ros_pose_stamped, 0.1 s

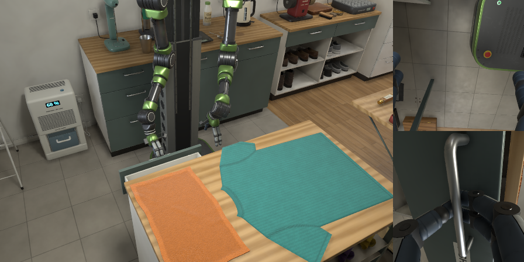R 372 -334 731, 91 1 -42, 42 0 91, 0, tips 0 -5 143, 12 0 143, -12 0 144. L 343 -8 753, -1 0 -100, -100 0 1, 126, tips 0 75 145, 12 -74 147, -12 -74 147. Base. Camera 1550 -749 1901, -69 37 -62, 45 89 2
right_pose: {position: {x: 0.3718, y: -0.3336, z: 0.7314}, orientation: {x: 0.594, y: 0.597, z: 0.384, w: 0.378}}
right_gripper: {position: 0.0000}
right_thumb: {thumb_x: 0.0000, thumb_y: -0.0051, thumb_z: 0.1430}
right_index: {index_x: 0.0115, index_y: 0.0001, index_z: 0.1432}
right_middle: {middle_x: -0.0115, middle_y: 0.0002, middle_z: 0.1435}
left_pose: {position: {x: 0.3425, y: -0.0083, z: 0.7530}, orientation: {x: 0.707, y: -0.708, z: -0.002, w: 0.001}}
left_gripper: {position: 0.1261}
left_thumb: {thumb_x: 0.0000, thumb_y: 0.0752, thumb_z: 0.1454}
left_index: {index_x: 0.0115, index_y: -0.0741, index_z: 0.1465}
left_middle: {middle_x: -0.0115, middle_y: -0.0741, middle_z: 0.1465}
base: {forward: 0.0000, left: 0.0000, turn_left: 0.000}

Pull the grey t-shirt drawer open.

right_pose: {position: {x: 0.3658, y: -0.3322, z: 0.7350}, orientation: {x: 0.595, y: 0.597, z: 0.384, w: 0.377}}
right_thumb: {thumb_x: 0.0000, thumb_y: 0.0197, thumb_z: 0.1261}
right_index: {index_x: 0.0115, index_y: -0.0163, index_z: 0.1331}
right_middle: {middle_x: -0.0115, middle_y: -0.0158, middle_z: 0.1328}
left_pose: {position: {x: 0.3415, y: -0.0079, z: 0.7533}, orientation: {x: 0.706, y: -0.708, z: -0.002, w: 0.001}}
base: {forward: -0.0287, left: 0.0000, turn_left: 0.000}
